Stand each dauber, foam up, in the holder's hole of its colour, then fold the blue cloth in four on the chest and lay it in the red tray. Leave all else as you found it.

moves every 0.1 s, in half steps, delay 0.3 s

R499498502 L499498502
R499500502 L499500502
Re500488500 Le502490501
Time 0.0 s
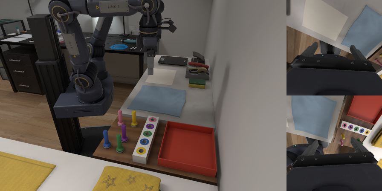C531 R503575428500600500509500400110e426520443 L517586521500600500509500400110e453523567

Re498478499 Le502478501
R496498502e500468500 Le502470501
Re500466500 Le504468501
Re502468501 Le504470501
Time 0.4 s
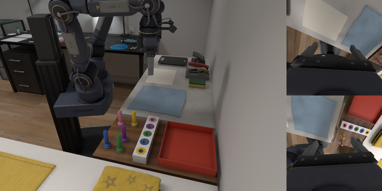C531 R503575428500600500509500400110e427518442 L517586521500600500509500400110e454521567

R499498502e502472501 Le503474500
R499496502e503480500 L496498502e503482500
Le502490501
hold
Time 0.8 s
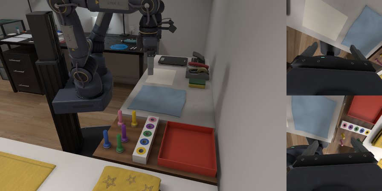C531 R503575427500600500509500400110e427511443 L517586521500600500509500400110e455515567

hold
R497498500
B499493493
L499498502 B498481480
B497467466
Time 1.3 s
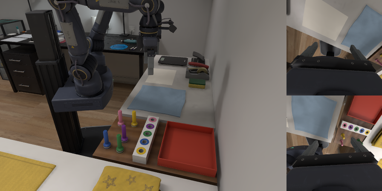C531 R503575428500600500509500400110e427510443 L517586521500600500509500400110e455514567

B495454453
B494445444
B492439437
B492438435
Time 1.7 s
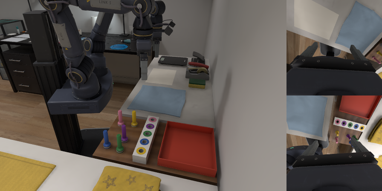C531 R492575403500600500498500400110e419510429 L516586494500600500498500400110e458514550

B492441439
B494447445
B495457456
B497470469
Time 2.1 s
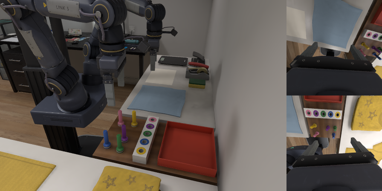C531 R467575362500600500480500402110e400510402 L507586448500600500480500402110e461514514

B498485484
hold
hold
hold
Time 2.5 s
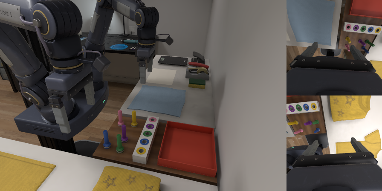C531 R454575347500600500472500404110e388510390 L501586430500600501472501404110e460514496

hold
hold
hold
hold
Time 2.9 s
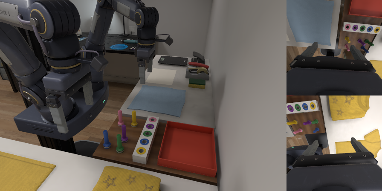C531 R455575348500600500472500404110e389510390 L501586430500600500472500404110e460514495

R514506515504516501460 L488512486500512500460
R530512526509532501460 L478524469500524500460
R541516532512538501460 L473530461500532500460
R541514532513538499500 L474526464500536500500
R538514532512536501460 L474526467498538499460
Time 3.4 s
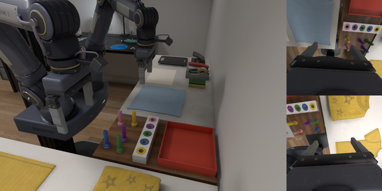C531 R458576350500600503462503408110e391510388 L499588427500600500464500407110e460515493

R540514533512538501461 L474528467498538499460
R542514535512538501500 L476532468500540500469
R540514531512538501500 L478532469499538502500
R540514533513538499500 L478536472499538502500
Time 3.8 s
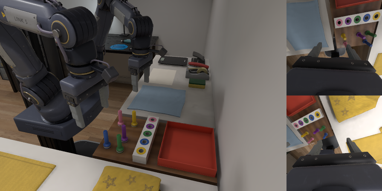C531 R467580357501599512438510422070e397511385 L494595419500600500440500420070e461517488

R540514533511538498500 L480538476498538499500
R541514532510538500500 L485542480498540499500
R540514531512538501500 L487544484500536500500
R541514532513536499500 L493546493500528500500
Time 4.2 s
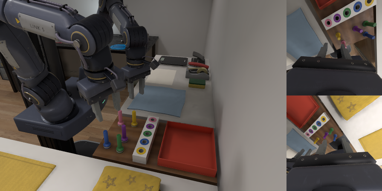C531 R476583363505598520419516444050e402512384 L490602413500600500420500440044e464520483

R538514529512534501500 L494544498500518500500
R523508519507522500500 L499526502498510499500
L499508502
hold
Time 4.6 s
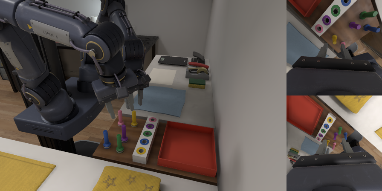C531 R483586368510596525408519466050e407513382 L488611410500600500410500457044e467524480

L498498503
hold
hold
R498496503
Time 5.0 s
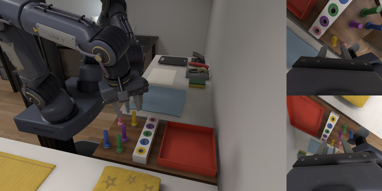C531 R486587370512596527406519472050e408513382 L488614410500600500409500460044e467524479

R497496505 L499498504
hold
hold
hold
L498510503
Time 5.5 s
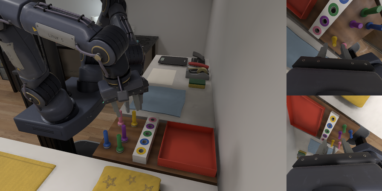C531 R485587370512596527406519472050e407513382 L488613411500600500409500460044e467524480

L497522505
L497530505
L498532503
L498530503
L499522504
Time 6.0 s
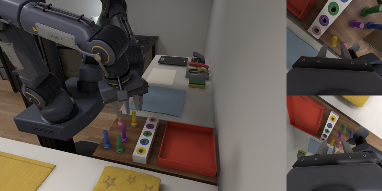C531 R485587370512596527406519472050e407513382 L488617411500600500409500460044e467525479

L500512503
hold
L499498502
L499498502500500500460
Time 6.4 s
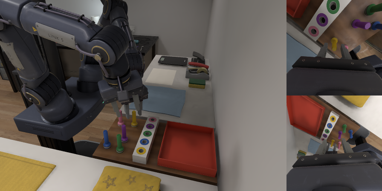C531 R485587370512596527406519472050e407513382 L488623411500600500409500460044e468526477

L499498502500500500460
L499498502500500500460
hold
L499498502500500500460
hold
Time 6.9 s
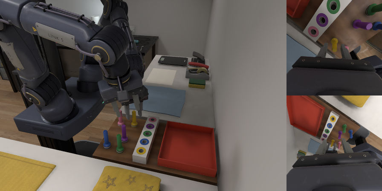C531 R485587370512596527406519472050e407513382 L488623411500600500409500459033e468526477

hold
hold
R499498504501502498500 L498494503
R501496513511504495500 L498472503
R502496521520508492500 L497448500498500503500
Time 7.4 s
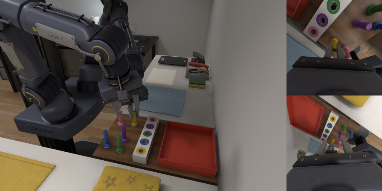C531 R485587370512596527406519472050e407513382 L488623411500600500409500459015e468526477

R503496524527510490500 L497446498487500511500
R501494526528510488500 L495456497479500519500
R501494526527510490500 L493464495471500524500
R503494527527510490500 L492464494470500525500
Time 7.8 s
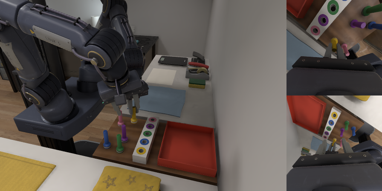C531 R486586374519590540406528482050e406513382 L487614411495600494409493460015e468524481

R504494525527510490500 L493464495470500525500
R503492524528510488500 L495462497470500525500
R501492526528510488500 L495464497471500526500
R503494524527510490500 L498464496471500526500
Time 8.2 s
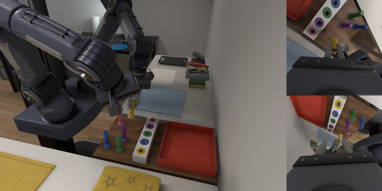C531 R487586378528580553407537493050e405513381 L486607409480595476411472463015e474523493

R503494524527510490500 L501464496469500527500
R503492524527510490500 L502464497469500527500
R501492523528510488500 L506464499469500527500
R501492523528510488500 L510464500470500525500
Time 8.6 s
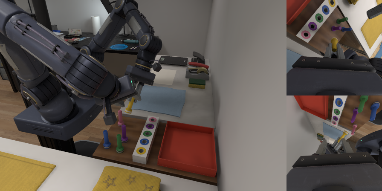C531 R488584383538565566411544508050e404513380 L486600408463582457419449472015e481526502

R502492521528510488500 L514464500470500525500
R504492522527510490500 L514466500471500526500
R502492521527510490500 L516470502471500526500
R501492523527510490500 L520472502470500525500
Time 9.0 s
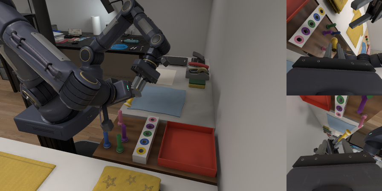C531 R488583388549545574416548526050e403514379 L489591407448560439432428487015e488532511

R501490520528510488500 L522472503469500527500
R501490520528508488500 L522474503469500527500
R501492520527508490500 L524476505470500525500
R502492521527510490500 L525476506470500525500
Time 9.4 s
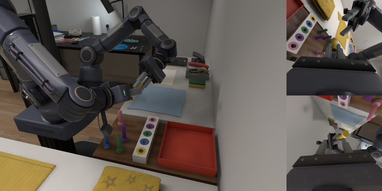C531 R489581392558525578423548542050e404515377 L493586408438535429448415504015e496542516

R502492518528510488500 L527476507471500526500
R500492517525510489500 L525478506473500525500
R500494510515506493500 L515484503482500514500
hold
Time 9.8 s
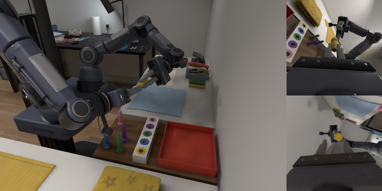C531 R490580396564505577430544556050e406517374 L499581408434507425464409523015e502554520

hold
R496498502500500500500
hold
R499498502 L499500502499500502500
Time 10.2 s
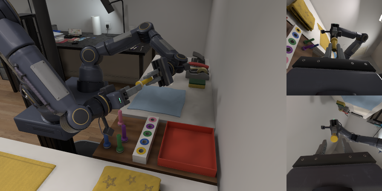C531 R490579396566500575432543559050e407518373 L500579409434500425468409528015e504559520

hold
R504500508
R513500516
R521498525
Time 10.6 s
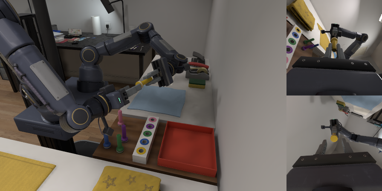C531 R490579397566500575432542559050e407518373 L500580409434499425469409528015e504560520

R524498529
R522498528
R517498524
R512498518
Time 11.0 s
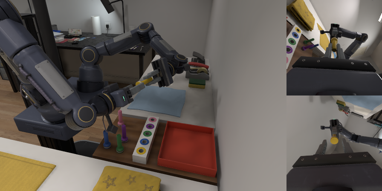C531 R495579402566500576431542559050e409518373 L500580409434499425469409528015e504560520

hold
hold
hold
R499498502500500500460
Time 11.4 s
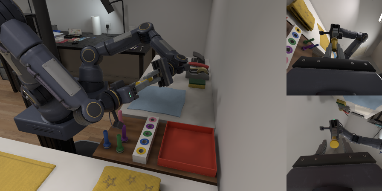C531 R497579404566500576431542559050e411518373 L500580409434499425469409528015e504560520

R499498502500500500460
R499498502500500500460
R497500500500500500460
R497500500500500500470
hold
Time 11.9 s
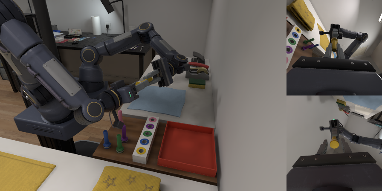C531 R497579404566500575431542559031e411518373 L500580409434499425469409528015e504560520

R499498502 L498498503500500500529
hold
hold
L499498502
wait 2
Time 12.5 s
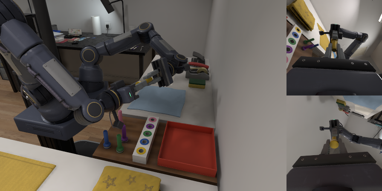C531 R497579404565500576431542559027e411518373 L500580409435500424469409528015e504559520

hold
hold
R492500494499500502500 L504498508
R481500479494500505500 L515498520
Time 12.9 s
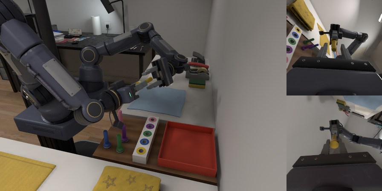C531 R497579404566500575431542559027e411518373 L500580409434500425469409528044e504559520

R475504470487500511500 L521500529502500497500
R479506471477498518500 L521502529507500493500
R486510471474498523500 L517504524514500488500
R490510469471500524500 L512506518517500483500
R493512465470500525500 L510508514521500481500
